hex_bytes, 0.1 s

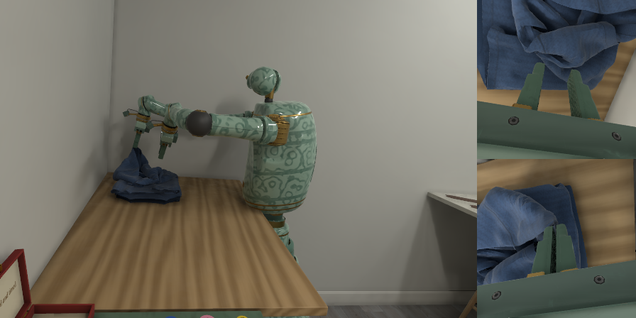R -465 330 1760, -21 98 -4, -18 0 98, 3. L -305 325 1591, -25 92 29, -17 -34 92, 30. Base. Camera 1319, 2 19 98, 99 -11 0

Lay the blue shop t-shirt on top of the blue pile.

800800800800800800F3D808804800800800800B34800800800
